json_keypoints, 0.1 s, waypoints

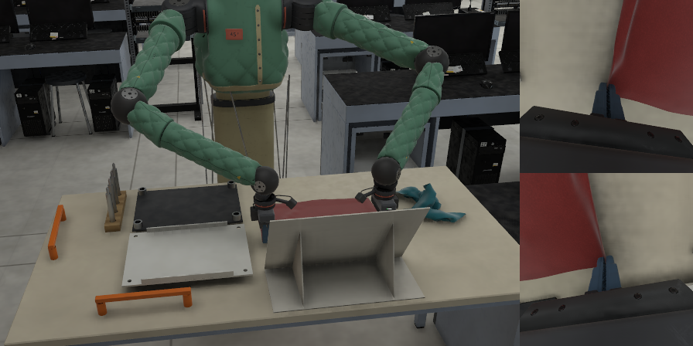R 811 -9 18, 0 0 -100, 100 0 0, 3. L 810 369 19, 0 0 -100, -100 0 0, 3. Base. Camera 2310 -169 1029, -88 9 -46, 11 99 -2
{"right": {"points": [811.7, -8.8, 137.8, 800.2, -9.0, 17.8, 822.8, -8.9, 17.8]}, "left": {"points": [809.6, 368.5, 138.6, 798.4, 368.9, 18.6, 820.9, 368.9, 18.6]}, "base": [0.0, 0.0, 0.000]}

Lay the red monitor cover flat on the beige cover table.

{"right": {"points": [810.8, -9.2, 138.5, 787.9, -8.7, 18.5, 833.5, -9.0, 18.5]}, "left": {"points": [809.1, 369.3, 138.9, 786.6, 369.6, 18.9, 832.1, 369.1, 18.9]}, "base": [-0.4, 0.3, 0.000]}
